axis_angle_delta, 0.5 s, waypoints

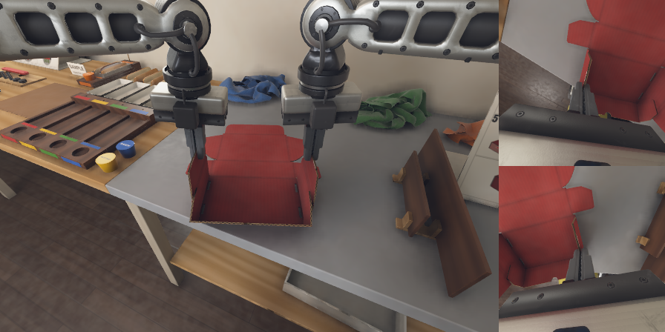R 455 -99 130, 1 -7 -100, -1 -100 7, 2. L 458 113 124, 1 6 -100, -1 -100 -6, 2. Base. Head 2 41. Camera 124 3 380, 76 3 -66, 4 -100 0

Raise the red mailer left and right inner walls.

right position: 0.2 -4.5 -1.5; rotation: 1.00 0.01 0.02 8.9; gripper: 4.7
left position: 0.3 4.5 -1.0; rotation: -1.00 0.04 -0.02 8.8; gripper: 4.2
base: 0.0 0.0 0.0
